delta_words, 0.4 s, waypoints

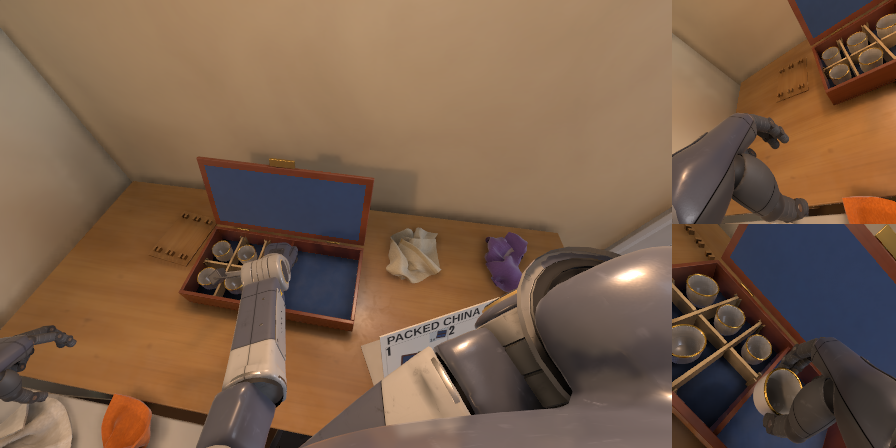R -147 629 312, 0 100 0, -9 0 100, 49, tips 15 14 124, 24 78 125, 6 78 125, -11 43 56, -22 42 51. L -527 551 77, 0 100 0, 13 0 -99, 72, tips 15 -3 124, 24 -90 126, 7 -91 125, -10 -40 66, -21 -39 59. Base. Head -19 53. Camera 1553, 0 80 60, 100 0 0

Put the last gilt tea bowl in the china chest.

R left 56 down 10 near 5 ccw 4 close 15t501515498i499492499m500491498r500500500l500500500 L right 0 close 1t500500500i500501500m500500500r500500500l500500500 B500500500
